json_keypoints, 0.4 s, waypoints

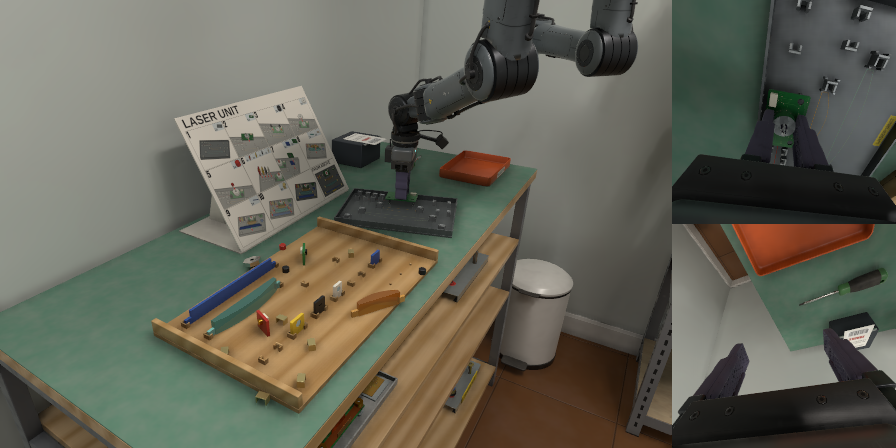R 397 -401 203, 48 -1 -88, 1 100 0, 94. L 349 -1 35, 0 0 -100, -41 91 0, 27. Base. Camera -256 975 499, 58 -69 -44, -76 -64 0
{"right": {"points": [339.5, -399.7, 308.6, 396.6, -457.6, 203.5, 397.7, -343.6, 203.2]}, "left": {"points": [349.9, -1.0, 154.8, 339.9, 20.3, 34.8, 359.1, -22.2, 34.7]}, "base": [0.0, 0.0, 0.000]}

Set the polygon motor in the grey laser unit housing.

{"right": {"points": [338.7, -400.3, 308.1, 396.9, -457.5, 203.3, 397.3, -343.5, 203.3]}, "left": {"points": [346.6, -0.3, 148.8, 342.5, 8.4, 28.7, 350.9, -9.8, 28.8]}, "base": [-0.1, 0.2, 0.000]}
